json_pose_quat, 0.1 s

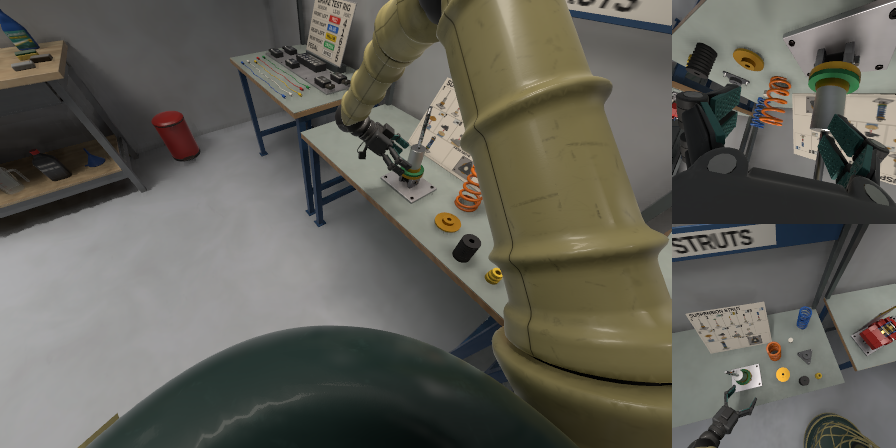R 816 -186 177, -5 -81 -58, 100 -6 1, 105. Base. Camera 127 3 660, 63 4 -77, 6 -100 0
{"arm": {"position": [0.816, -0.186, 0.177], "rotation": [0.318, 0.650, 0.606, -0.331], "gripper": 0.105}, "base": [0.000, 0.000, 0.000]}

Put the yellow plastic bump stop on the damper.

{"arm": {"position": [0.782, -0.187, 0.184], "rotation": [0.286, 0.696, 0.552, -0.359]}}
